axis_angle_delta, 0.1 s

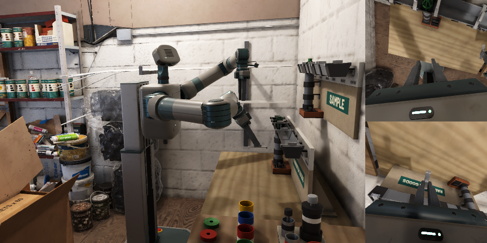R 558 -141 263, 51 14 -85, -26 97 0, 10. L 481 208 446, 0 0 -100, 38 -92 0, 36. Base. Camera 516 -1573 640, -22 96 -18, 98 22 -3

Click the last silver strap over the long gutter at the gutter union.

right position: -0.7 5.2 4.8; rotation: 0.02 -0.08 -1.00 5.5; gripper: 0.0
left position: 0.0 0.0 0.0; rotation: -0.97 -0.24 0.01 0.1
base: 0.0 0.0 0.0
